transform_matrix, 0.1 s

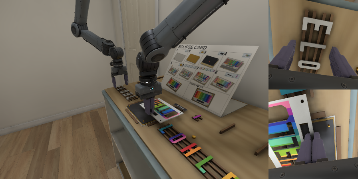R -100 -235 52, 0 0 -100, -92 39 0, 6. L 63 120 51, 0 0 -100, 92 -39 0, 74. Base. Camera -481 -520 348, 67 64 -38, 66 -75 -8
right matrix: -0.386 -0.922 0.002 -0.100 -0.922 0.386 0.001 -0.235 -0.001 -0.001 -1.000 0.052; gripper: 0.006
left matrix: 0.391 0.921 0.001 0.063 0.921 -0.391 0.001 0.120 0.001 0.001 -1.000 0.051; gripper: 0.074
base: 0.000 0.000 0.000

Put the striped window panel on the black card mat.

right matrix: -0.386 -0.923 0.004 -0.101 -0.923 0.386 0.001 -0.223 -0.002 -0.003 -1.000 0.051; gripper: 0.000
left matrix: 0.391 0.921 0.001 0.062 0.921 -0.391 -0.001 0.119 0.000 0.002 -1.000 0.051
